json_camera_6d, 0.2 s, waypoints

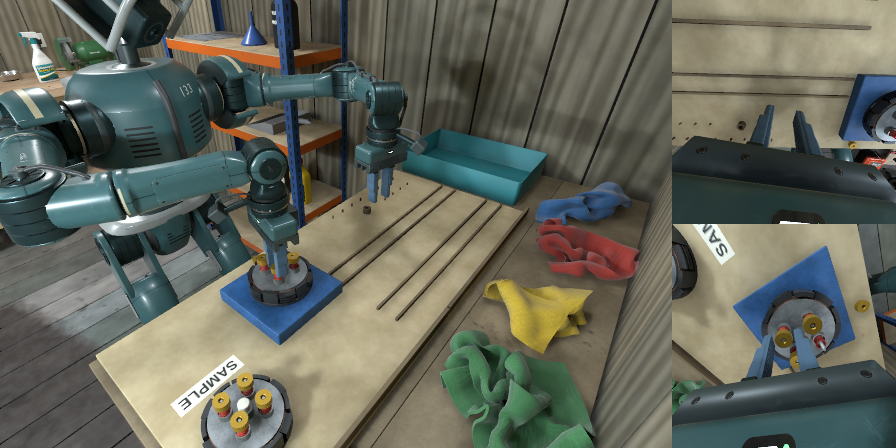R -110 75 683, 1 83 56, -55 -46 70, 28. L 97 -67 819, 1 83 55, -79 35 -51, 28. Base. Camera 567, -1 -83 -56
{"right": {"position": [-0.110, 0.075, 0.683], "rotation": [-0.838, 0.308, -0.451, -0.546, -0.464, 0.698], "gripper": 0.028}, "left": {"position": [0.097, -0.067, 0.819], "rotation": [0.617, 0.429, -0.659, -0.787, 0.347, -0.510], "gripper": 0.028}, "base": [0.000, 0.000, 0.000]}

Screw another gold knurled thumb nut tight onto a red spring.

{"right": {"position": [-0.110, 0.076, 0.683], "rotation": [-0.453, 0.500, -0.738, -0.892, -0.252, 0.376], "gripper": 0.028}, "left": {"position": [0.097, -0.067, 0.819], "rotation": [0.617, 0.429, -0.659, -0.787, 0.347, -0.510], "gripper": 0.028}, "base": [0.000, 0.000, 0.000]}
